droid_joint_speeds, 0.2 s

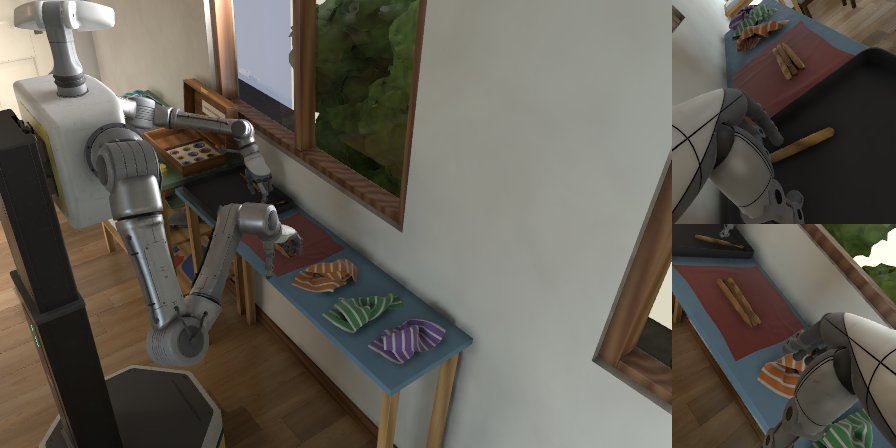R joints -9 34 -15 143 27 -82 11, 416 -264 132, 0 0 -100, 90 43 0, 104, tips 9 -10 133, 25 112 135, 6 113 135, -11 113 131. L joints 43 42 -52 83 91 -61 -59, 626 189 36, 0 0 -100, 0 100 0, 36, tips 13 -14 128, 16 -86 128, 6 -47 80, -11 -43 71. Torso joints 812. Base. Camera -284 -1373 1137, 52 65 -56, 79 -61 3

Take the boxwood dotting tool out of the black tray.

[0.00, 0.00, 0.00, 0.00, 0.00, 0.00, 0.00, 0.00, 0.000, 0.000, 0.000, 0.000, 0.000, 0.000, 0.000, 0.000, 0.000, 0.000, 0.000, 0.000, 0.02, 0.01, 0.00, 0.06, -0.02, -0.01, 0.07, 0.77, 0.003, -0.036, -0.008, 0.003, 0.034, -0.007, 0.000, 0.000, 0.000, 0.000, 0.000, 0.000, 0.000, 0.000, 0.000, 0.00]
